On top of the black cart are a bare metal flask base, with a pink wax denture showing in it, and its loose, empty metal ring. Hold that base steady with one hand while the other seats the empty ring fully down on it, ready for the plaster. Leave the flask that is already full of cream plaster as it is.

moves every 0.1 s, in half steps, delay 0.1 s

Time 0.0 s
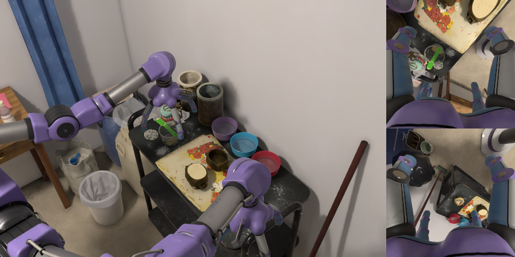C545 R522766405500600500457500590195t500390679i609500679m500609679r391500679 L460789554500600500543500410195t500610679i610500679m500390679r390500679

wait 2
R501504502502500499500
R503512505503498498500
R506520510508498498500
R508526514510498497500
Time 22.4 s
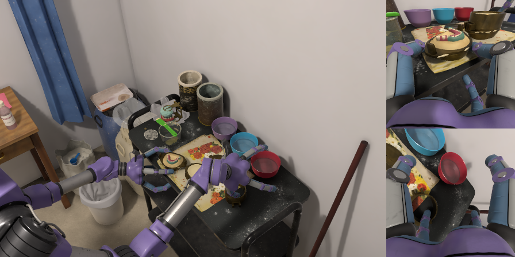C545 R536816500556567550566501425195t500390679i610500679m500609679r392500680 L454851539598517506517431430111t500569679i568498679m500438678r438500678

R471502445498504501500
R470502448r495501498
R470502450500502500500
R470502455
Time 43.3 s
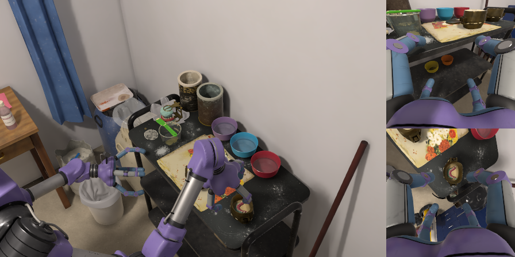C545 R514793466525595519576493435108t500436678i564500679m500564679r436500679 L424850537598518506517430430154t500587679i587500679m500413679r413500679

hold
hold
hold
hold
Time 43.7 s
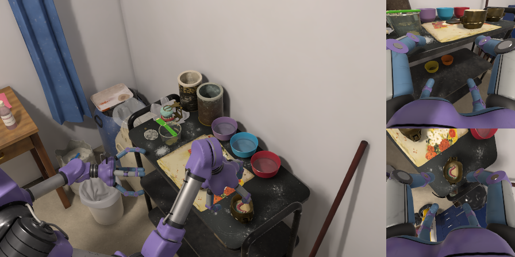C545 R514793465525595519576493436108t500436678i564500679m500564679r436500679 L424850537598518506517430430154t500587679i587500679m500413679r413500679

hold
hold
hold
hold
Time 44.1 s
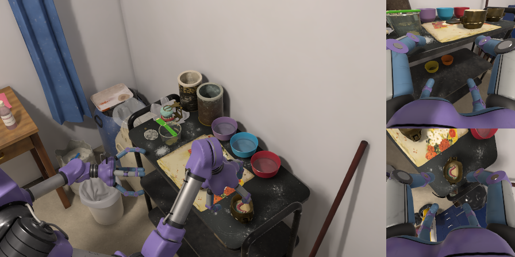C545 R514793465525595519576493436108t500436678i564500679m500564679r436500679 L424850537598518506517430430154t500587679i587500679m500413679r413500679

hold
hold
hold
hold
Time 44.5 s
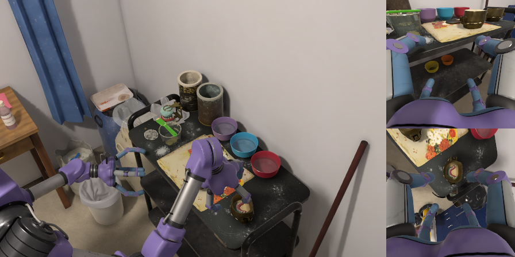C545 R514793465525595519576493436108t500436678i564500679m500564679r436500679 L424850537598518506517430430154t500587679i587500679m500413679r413500679

done
